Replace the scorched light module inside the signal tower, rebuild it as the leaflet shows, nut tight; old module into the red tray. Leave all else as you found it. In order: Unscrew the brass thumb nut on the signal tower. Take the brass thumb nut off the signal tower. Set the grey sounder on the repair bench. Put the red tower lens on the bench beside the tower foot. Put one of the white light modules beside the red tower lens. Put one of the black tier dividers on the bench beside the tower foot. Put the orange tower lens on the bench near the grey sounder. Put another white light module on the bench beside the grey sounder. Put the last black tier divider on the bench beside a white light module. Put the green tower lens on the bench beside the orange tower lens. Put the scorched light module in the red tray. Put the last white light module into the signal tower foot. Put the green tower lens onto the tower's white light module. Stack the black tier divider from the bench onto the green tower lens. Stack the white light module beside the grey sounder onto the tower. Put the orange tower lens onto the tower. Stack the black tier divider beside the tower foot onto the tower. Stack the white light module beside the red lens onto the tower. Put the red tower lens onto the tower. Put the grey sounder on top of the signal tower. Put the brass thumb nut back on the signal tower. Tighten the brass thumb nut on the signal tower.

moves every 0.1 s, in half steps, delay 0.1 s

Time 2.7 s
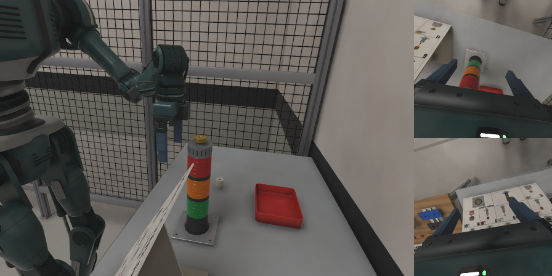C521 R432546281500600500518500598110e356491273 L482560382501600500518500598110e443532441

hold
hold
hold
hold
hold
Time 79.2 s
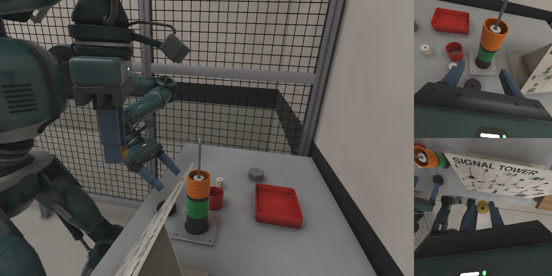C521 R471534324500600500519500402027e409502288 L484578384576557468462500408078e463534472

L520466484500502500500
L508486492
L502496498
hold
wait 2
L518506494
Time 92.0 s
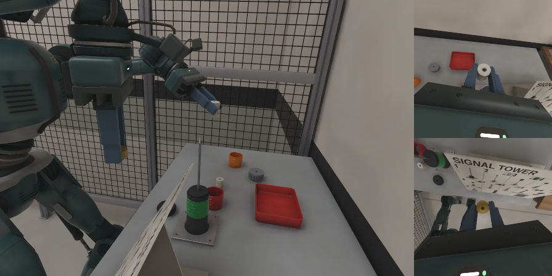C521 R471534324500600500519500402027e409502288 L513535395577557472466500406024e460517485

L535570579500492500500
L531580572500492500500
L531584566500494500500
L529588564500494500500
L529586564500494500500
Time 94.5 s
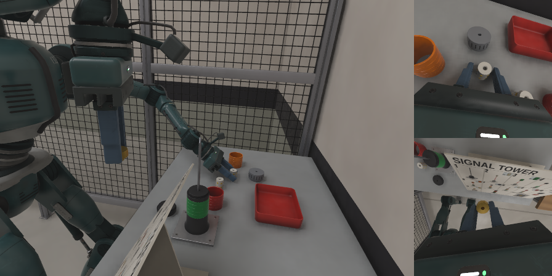C521 R471534324500600500519500402027e409502288 L535609442580558484481500402046e446549504

hold
L498496500
L490482502
L480466504
L466450495
L452442481500502500500
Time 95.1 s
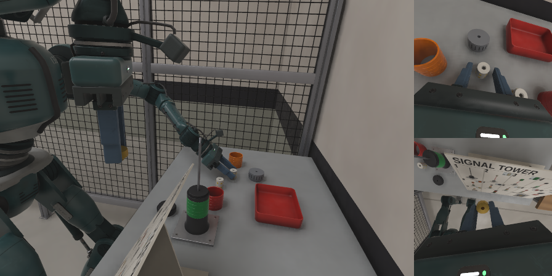C521 R471534324500600500519500402027e409502288 L532604442580558484481500402046e445546507

L447446455500506500500
L443458431500508500532
L441468415500508500500
L443472413500508500500
L443472411500508500500
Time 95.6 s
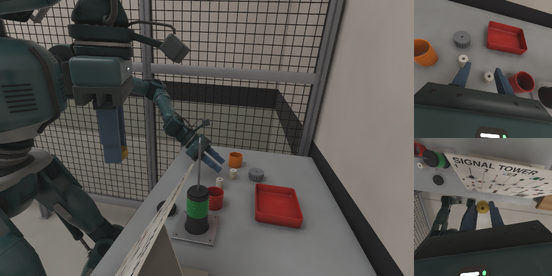C521 R471534324500600500519500402027e409502288 L517593426579558480475500403062e447545505

L443472413500508500500
L441472413500510500500e531502448
L443472413500510500500
L443472415500508500500
L443472413500508500500
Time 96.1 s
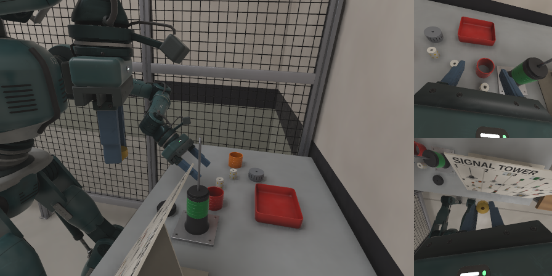C521 R471534324500600500519500402027e409503288 L501585403577558473468500405078e455547490

L443472413500508500500
L447474419500508500500
L457480437500508500500
L471488458
L486494478
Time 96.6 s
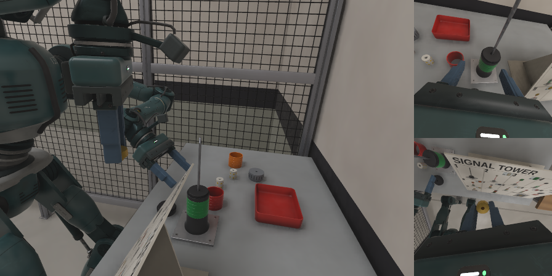C521 R471534324500600500519500402027e409503288 L488579383575558468461500408078e459548474

hold
hold
hold
hold
L516506494
L534512485
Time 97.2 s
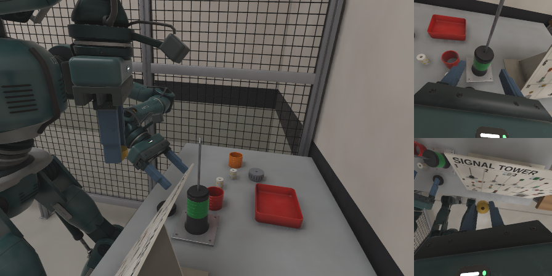C521 R471534324500600500519500402027e409503288 L487578381575558468461500408078e460548472

L550518479
L556520475
L552518479
L542514483498502500500
L522506490
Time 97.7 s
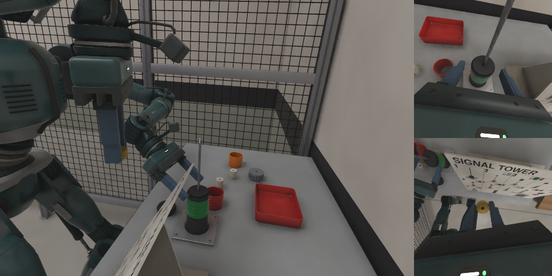C521 R471534324500600500519500402027e409503288 L500583376575558468461500408078e460548468

hold
L500500500
L500500500500500500467
hold
hold
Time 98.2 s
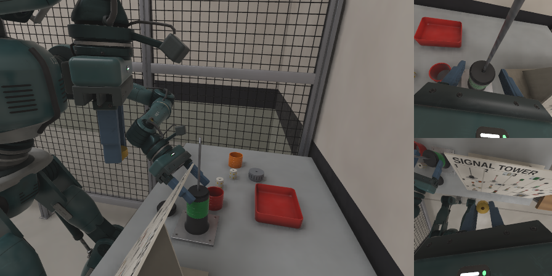C521 R471534324500600500519500402027e409503288 L502583375575558467460499408067e460548468

hold
hold
hold
L500496500
L500478500
L500452500
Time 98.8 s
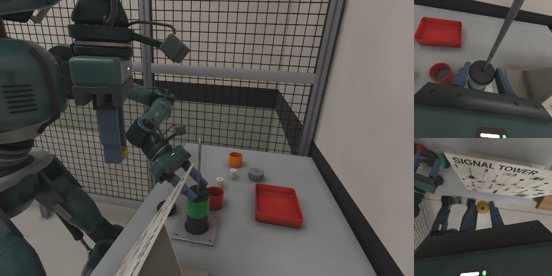C521 R471534324500600500519500402027e409503288 L502583375575558467460499408055e460547468

L502422500
L502400500
L502388502
L502386502
L504388502
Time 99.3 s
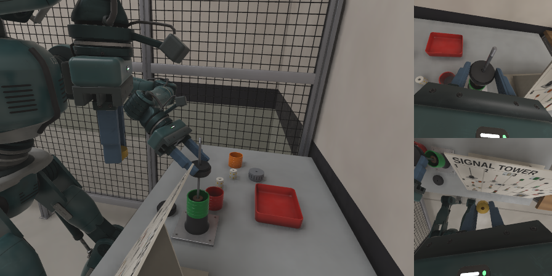C521 R471534324500600500519500402027e409503288 L502559375575558467460499408055e463534468

L504392504502498498500
L508412516502496498500
L511436534500492500500
L517468566500486500500
L523490594500482500500
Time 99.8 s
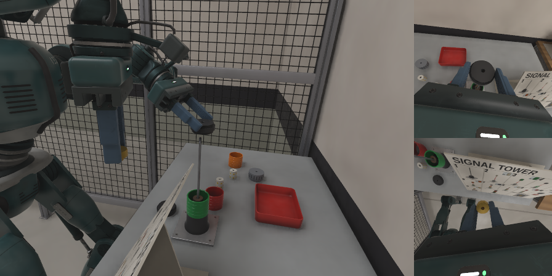C521 R471534324500600500519500402027e409503288 L503536380576558470464499407055e464524471

L526512610500478500500
L524528612500478500500
L522544604500478500500
L520556598500478500500
L521564594502478500500
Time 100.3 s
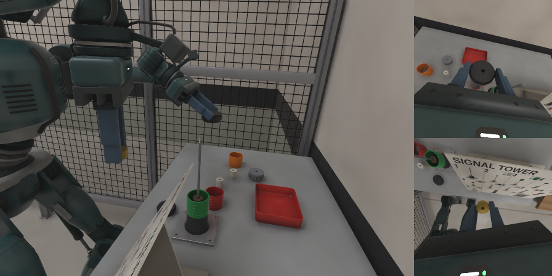C521 R471534324500600500519500402027e409503288 L510543408581557485482499402055e458529491

L519570592502478500500
L519574592500480500500
L519572590500480500500
L517572588500480500500
L517574588500480500500
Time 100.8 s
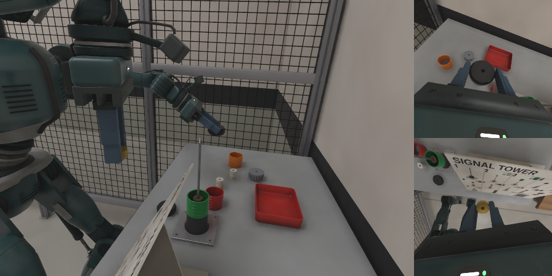C521 R471534324500600500519500402027e409503288 L515561433582557501502499400055e449537506

L517578582502482500500
L515586572502484500500
L507598546500488500500
L502606524e490532498
L500608508
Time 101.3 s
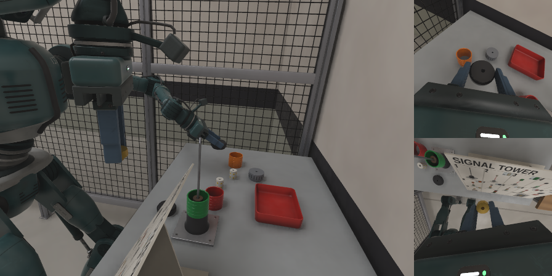C521 R471534324500600500519500402027e409502288 L519585451581558513516500401055e443544511

L500600502
L498580498
L498556498
L498538500
L498526500
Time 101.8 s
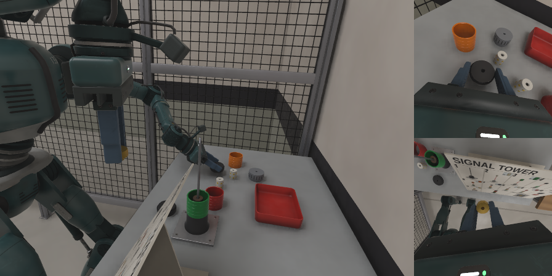C521 R471534324500600500519500402027e409502288 L519606451581557513516500401055e442552508

L498514500
L500506500
hold
hold
L500506500500500502523
hold
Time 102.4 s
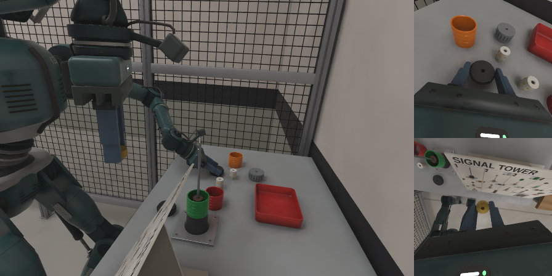C521 R471534324500600500519500402027e409502288 L519608451581557513516500401055e442553507

hold
hold
hold
hold
L494490500
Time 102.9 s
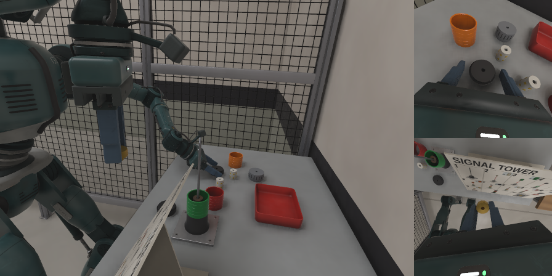C521 R471534324500600500519500402027e409502288 L519609451581558513516500401078e442553507

L482472498
L470454488500502500500
L461442467500506500500
L457448441500512500500
L459464413500520500500
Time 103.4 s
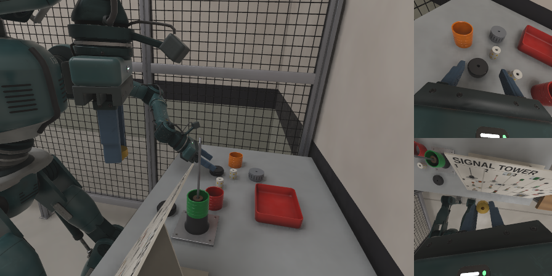C521 R471534324500600500519500402027e409502288 L510598444581558509511500401078e442550509

L462476395500524500500e531506458
L462480389500526500500
L462482387500526500500
L462484387500526500500
L462482387500526500500
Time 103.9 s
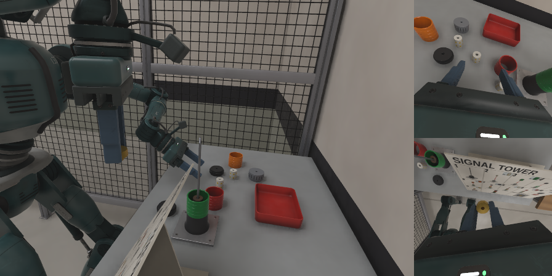C521 R471534324500600500519500402027e409502288 L500593415581558490487500401078e450553495

L462482389498526500500
L462482389498526500500
L462482389500526500500
L467486405500522500500
L473488428500518500500
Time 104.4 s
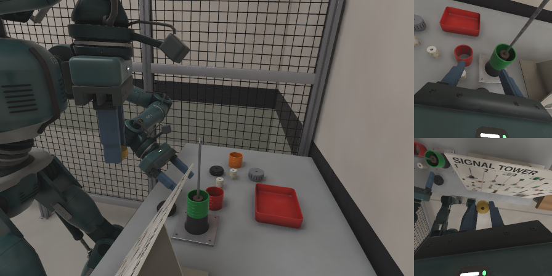C521 R471534324500600500519500402027e409502288 L490588386577558472465500406078e456555477

L485492458500512500500
hold
hold
L500502500
hold
hold
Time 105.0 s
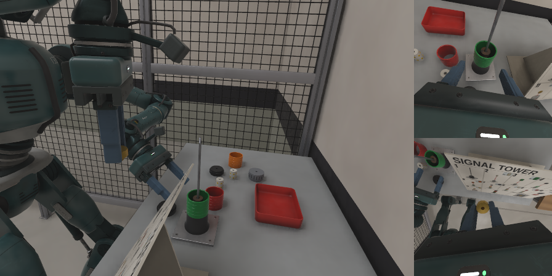C521 R471534324500600500519500402027e409503288 L488587381575558468460500408078e457554473

hold
L516506494
L534512487
L550516479
L558518473
L552518477
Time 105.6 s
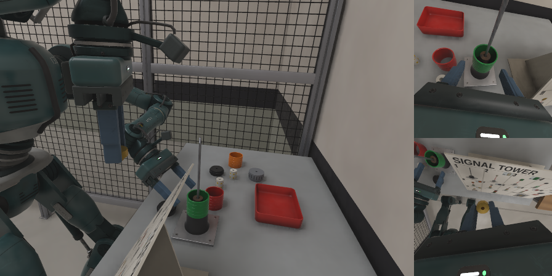C521 R471534324500600500519500402027e409503288 L496590377575558468461500408078e457554469

L540514483
L522506490
hold
L500500500
L500500502500500500467
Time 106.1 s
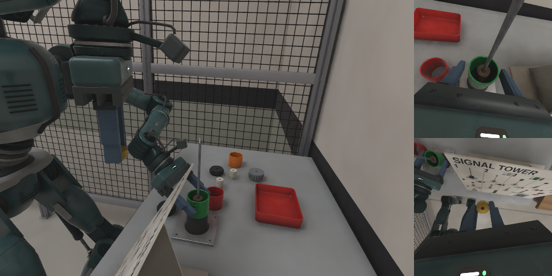C521 R471534324500600500519500402027e409503288 L503592374575558468460500408078e458554467

hold
hold
hold
hold
hold
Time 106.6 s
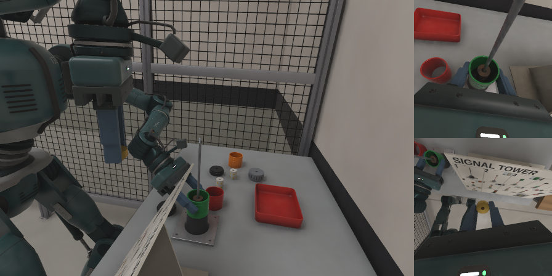C521 R471534324500600500519500402027e409503288 L503592374575558468460500408056e458554467

L500496500
L500478500
L500454500
L502426500
L502404500
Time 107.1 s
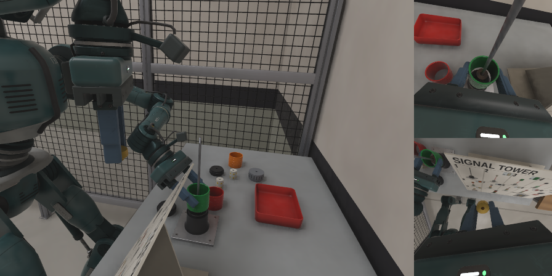C521 R471534324500600500519500402027e409503288 L503583374575558468460500408056e459550467

L502390500
L500388500
L502390500
L502390500
L502390500
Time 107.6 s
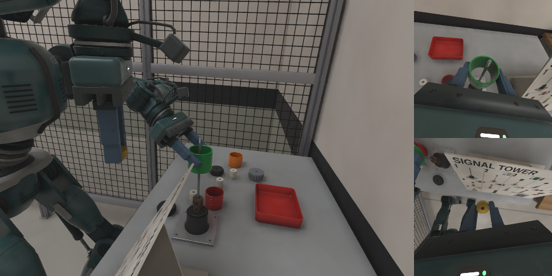C521 R471534324500600500519500402027e409503288 L503554375575558468460500408056e463535466

L500394500
L502412508500496498500
L506434524500492498500
L509462558500482500500
L513482592500472500500
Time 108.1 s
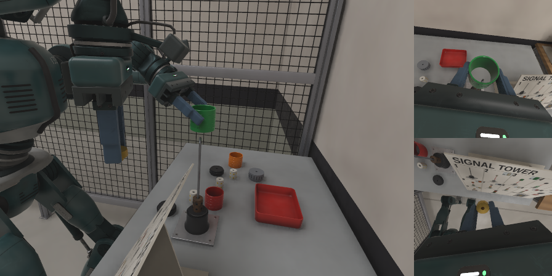C521 R471534324500600500519500402027e409503288 L504533380577557472466500406056e464524467

L512504610500468500500
L512520614500468500500
L512536610500470500500
L512546604500472500500
L510558600502476502500
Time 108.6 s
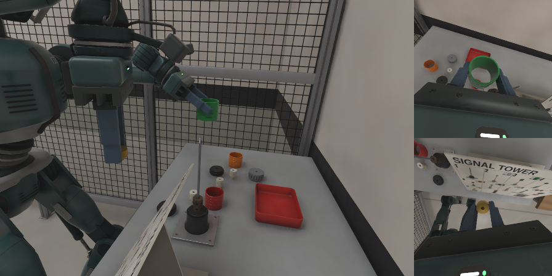C521 R471534324500600500519500402027e409503288 L507539409582557494493499400056e460528485

L509562596502478500500
L509564594500478500500
L509566592500478500500
L509566594500478500500
L507566594500478500500
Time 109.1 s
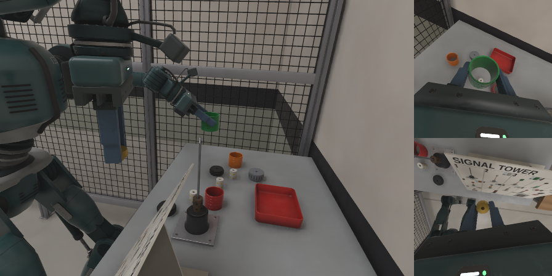C521 R471534324500600500519500402027e409503288 L510556435581557511514499401056e452536502

L507566594500478500500
L507566594502478500500e461510545
L509566592502478500500
L509564592500478500500
L507564594500480502500
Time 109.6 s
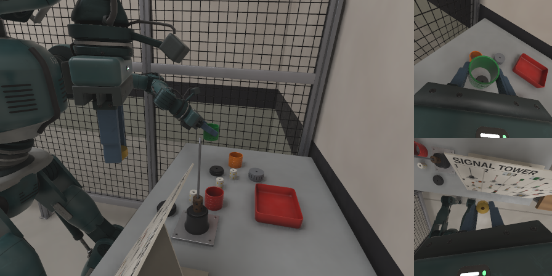C521 R471534324500600500519500402027e409502288 L512574460577557527534500406056e441539514

L507566592500480500500
L505572586500480500500
L505578576500482500500
L503578548500488500500
L500578524
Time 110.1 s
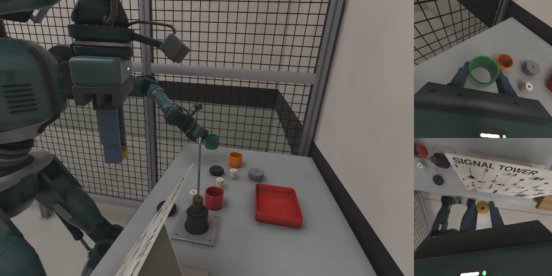C521 R471534324500600500519500402027e409502288 L514593481572558539548500412056e434543520

L498566506
L500552500
L500536498
L498526500
L500514500
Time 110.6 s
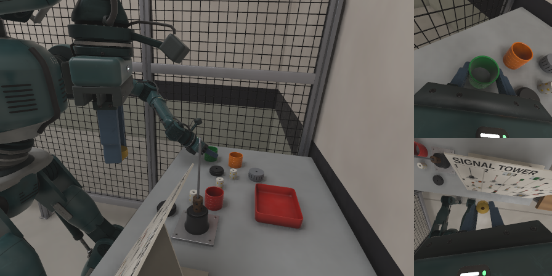C521 R471534324500600500519500402027e409502288 L514606482572557540549500413056e434548517

hold
hold
hold
L500506498500500500522
hold
hold
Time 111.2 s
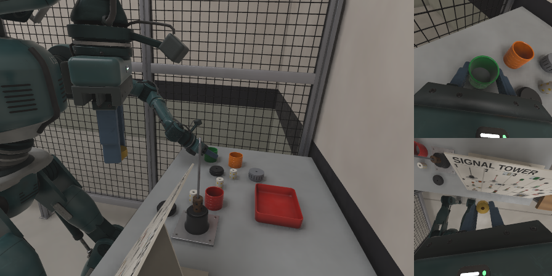C521 R471534324500600500519500402027e409503288 L514607481572558539548500413066e434548517

hold
hold
hold
L494490498
L484472492
L474454478500502500500
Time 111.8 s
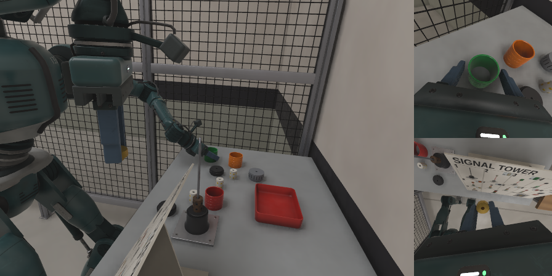C521 R471534324500600500519500402027e409502288 L513606481572557540548500413078e434548518

L467446457500508500500e504480504
L467452431500516500500
L471468406500524500500
L478484390500528500468
L480490382500530500500
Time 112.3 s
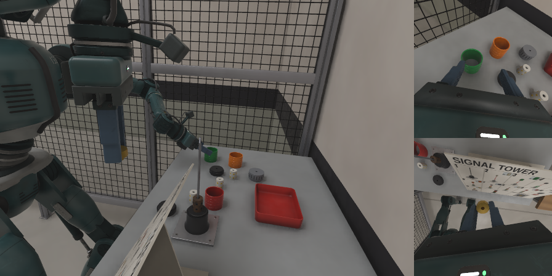C521 R471534324500600500519500402027e409502288 L505595464577557529536500407076e438547515

L478490384500532500500
L478490384500532500500
L478490382500532500500
L478492384500532500500e537510443
L476492384498532500500
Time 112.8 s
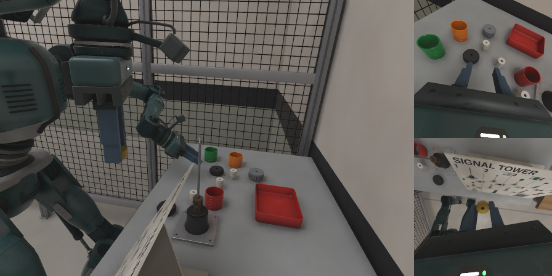C521 R471534324500600500519500402027e409502288 L499592432582557506508500400046e447552501

L476492386498530500500
L476492384500532500500
L476490384500532500500
L476490384500532500500
L474490386498532502500
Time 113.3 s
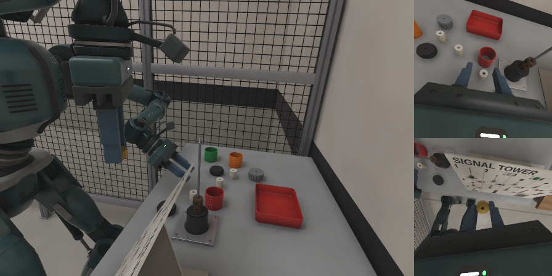C521 R471534324500600500519500402027e409502288 L493590401580557483479500402046e454554483

L478492400498528502500
L483494424500520500500
L489496456500512498500
L494498482
hold
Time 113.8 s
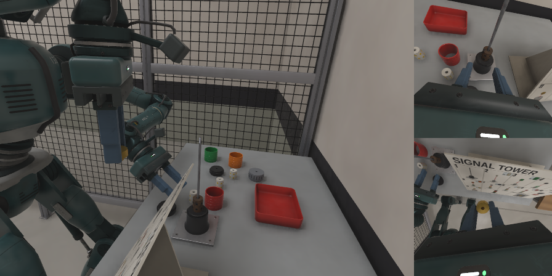C521 R471534324500600500519500402027e409502288 L488588381576557468461500408046e457554473

hold
hold
L500500500
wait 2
L516504494500502504500
L534510487502502506500
L548514479504500508500
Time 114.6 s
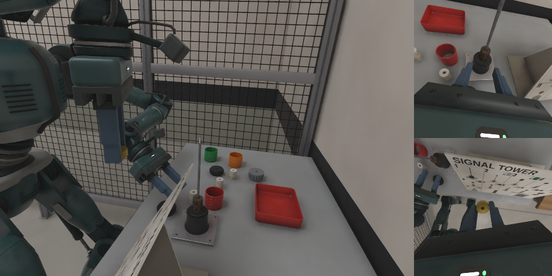C521 R471534324500600500519500402027e409502288 L490589380574558468460499408046e457554472

L552516475504500508500
L550514479504500508500
L538510485502500506500
L520506492502500504500
hold
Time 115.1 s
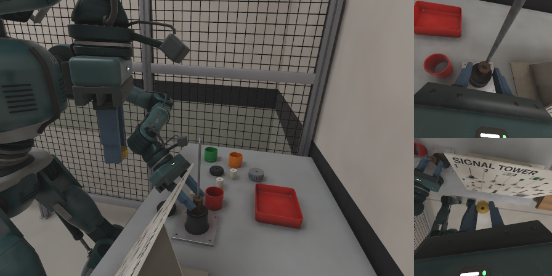C521 R471534324500600500519500402027e409502288 L502592375571564470461500408046e459552466

hold
L500500500500500500467
hold
hold
hold
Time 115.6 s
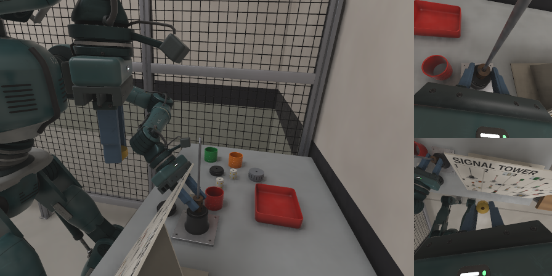C521 R471534324500600500519500402027e409502288 L502592375570565470461500408028e459552466

hold
hold
L500496500
L500478500
L502454502
L502422502
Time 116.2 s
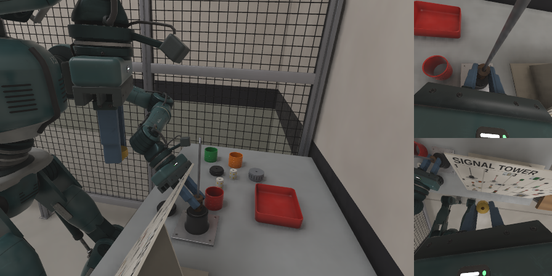C521 R471534324500600500519500402027e409502288 L502589375570565470461500408024e460550466

L502400500
L502388500
L502388500
L502384500
L504386502
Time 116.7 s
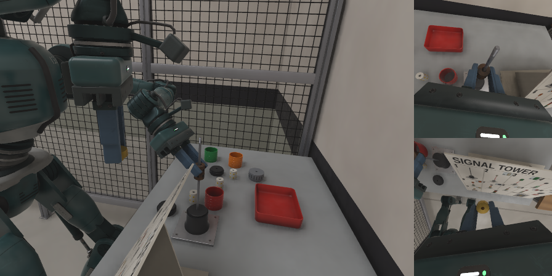C521 R471534324500600500519500402027e409502288 L502562375570565469460500408024e463535466

L504386502
L506392502
L516410506
L530434514500498498500
L556464527
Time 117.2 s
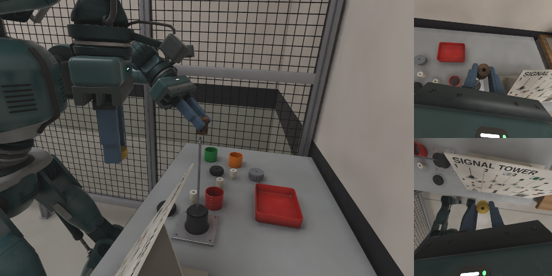C521 R471534324500600500519500402027e409502288 L504535376570565470461500408024e464522464

L583488541500498500500
L595514548500496500500
L593536545
L585558543500496498500
L575574539
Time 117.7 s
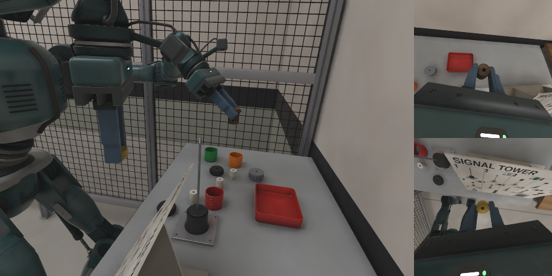C521 R471534324500600500519500402027e409502288 L526537386571565471463500407024e464525470

L567584535
L562590531500498500500
L562592531500496500500
L560592531
L558592529500498500500
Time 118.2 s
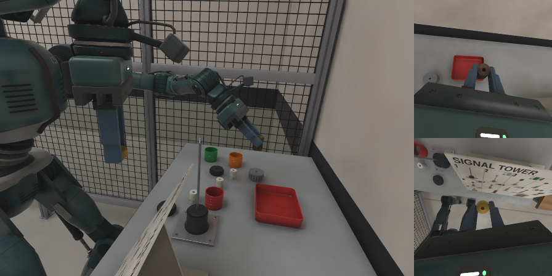C521 R471534324500600500519500402027e409502288 L544559395571565473465500406024e463536471

L556588527500498500500
L544570521
L530546516500498498500
L514524508
L506508502
